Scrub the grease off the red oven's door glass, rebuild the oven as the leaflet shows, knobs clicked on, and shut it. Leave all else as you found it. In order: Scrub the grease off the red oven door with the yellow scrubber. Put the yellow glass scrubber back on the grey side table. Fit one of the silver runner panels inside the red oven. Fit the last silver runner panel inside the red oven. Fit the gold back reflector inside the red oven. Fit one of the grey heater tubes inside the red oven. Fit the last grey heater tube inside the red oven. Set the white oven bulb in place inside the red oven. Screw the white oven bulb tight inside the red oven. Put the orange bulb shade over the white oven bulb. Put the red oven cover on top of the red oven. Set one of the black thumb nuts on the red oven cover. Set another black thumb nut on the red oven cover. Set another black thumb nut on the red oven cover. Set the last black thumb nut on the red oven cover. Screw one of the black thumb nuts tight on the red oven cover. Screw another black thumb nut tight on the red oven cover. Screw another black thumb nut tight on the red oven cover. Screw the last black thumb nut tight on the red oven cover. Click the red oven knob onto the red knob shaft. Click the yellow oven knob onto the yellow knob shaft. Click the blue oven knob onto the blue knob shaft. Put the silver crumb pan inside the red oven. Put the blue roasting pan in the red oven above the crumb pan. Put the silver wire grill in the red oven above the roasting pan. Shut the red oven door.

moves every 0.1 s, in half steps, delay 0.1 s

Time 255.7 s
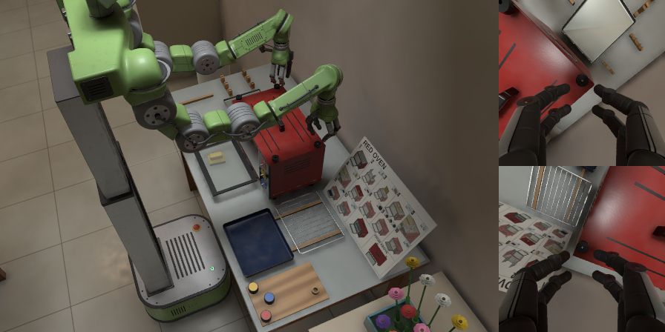C551 R556786516500600500428500569034t518475646i518525647m482524646r482475647e486741489 L524785595500600500541500591034t518525646i518474647m482475647r482525647e451742574

B499500500
B492500500
L496498499 B478500500
R491494498500500500500 B462500500
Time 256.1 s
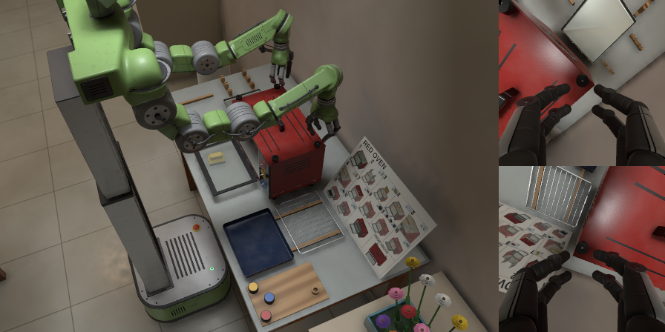C551 R556786516500600500428500570034t518475646i518525647m482524646r482475647e485741488 L523786595500600500541500591034t518525646i518474647m482475647r482525647e450742574

B450500500
B443500500
R487492494 B441500500
B445499501
